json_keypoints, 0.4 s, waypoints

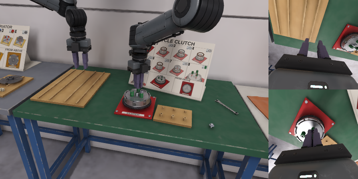R 204 -57 100, 0 0 -100, 72 -69 0, 9. L 181 212 177, 0 0 -100, 8 -100 0, 32. Base. Camera -579 -187 488, 87 17 -46, 20 -98 3
{"right": {"points": [203.6, -57.2, 220.3, 193.7, -47.3, 100.2, 214.4, -67.2, 100.3]}, "left": {"points": [180.7, 211.6, 297.2, 183.3, 186.0, 177.2, 179.1, 237.6, 177.3]}, "base": [0.0, 0.0, 0.000]}

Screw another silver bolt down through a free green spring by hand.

{"right": {"points": [201.2, -56.9, 219.3, 199.5, -47.0, 99.3, 203.0, -66.7, 99.3]}, "left": {"points": [180.1, 211.0, 297.3, 182.7, 185.3, 177.3, 178.5, 236.9, 177.3]}, "base": [-0.6, 0.2, 0.000]}
